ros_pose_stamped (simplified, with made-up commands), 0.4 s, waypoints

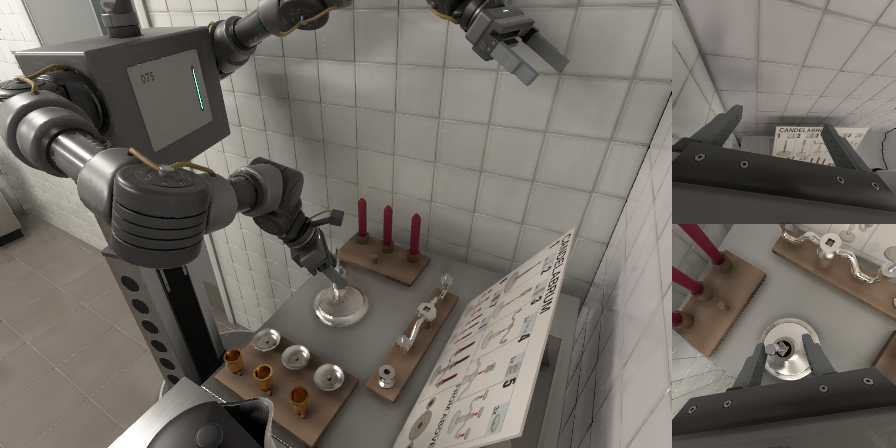R 521 -97 968, 45 25 -85, 48 -87 0, 50. L 845 3 1371, 75 -40 -53, -46 -89 2, 110. Camera 742 -690 1507, -29 79 -54, 95 31 -5
right_pose: {position: {x: 0.5214, y: -0.0972, z: 0.9680}, orientation: {x: -0.932, y: -0.241, z: -0.261, w: 0.067}}
right_gripper: {position: 0.0500}
left_pose: {position: {x: 0.8453, y: 0.0033, z: 1.3711}, orientation: {x: 0.851, y: -0.204, z: 0.469, w: 0.124}}
left_gripper: {position: 0.1100}

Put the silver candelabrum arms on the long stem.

right_pose: {position: {x: 0.5664, y: -0.0773, z: 1.0193}, orientation: {x: -0.925, y: -0.267, z: -0.259, w: 0.075}}
right_gripper: {position: 0.0530}
left_pose: {position: {x: 0.8452, y: 0.0036, z: 1.3712}, orientation: {x: 0.851, y: -0.204, z: 0.469, w: 0.124}}
